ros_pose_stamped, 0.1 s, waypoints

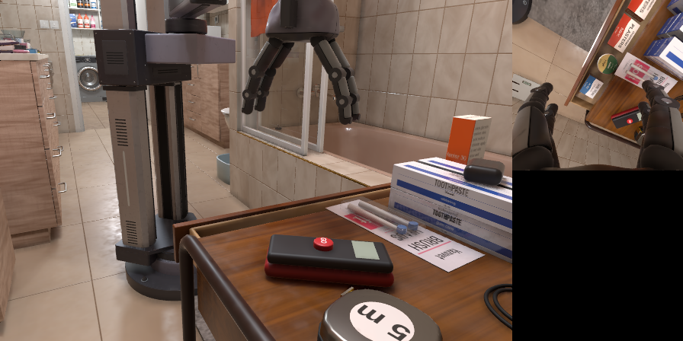R 574 -687 777, 0 0 -100, 97 -24 0, 126, tips 18 -74 147, 18 74 147, -18 74 147, -18 -74 147. Camera 665 -1194 844, -27 91 -30, 96 29 1
pose: {position: {x: 0.5743, y: -0.6868, z: 0.7771}, orientation: {x: -0.788, y: -0.615, z: 0.000, w: 0.000}}
gripper: {position: 0.1261}
thumb: {thumb_x: 0.0184, thumb_y: -0.0739, thumb_z: 0.1467}
index: {index_x: 0.0184, index_y: 0.0737, index_z: 0.1467}
middle: {middle_x: -0.0184, middle_y: 0.0737, middle_z: 0.1467}
ring: {ring_x: -0.0184, ring_y: -0.0737, ring_z: 0.1467}

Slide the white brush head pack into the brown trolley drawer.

pose: {position: {x: 0.6371, y: -0.7037, z: 0.7768}, orientation: {x: -0.877, y: -0.481, z: 0.000, w: 0.000}}
index: {index_x: 0.0184, index_y: 0.0736, index_z: 0.1467}
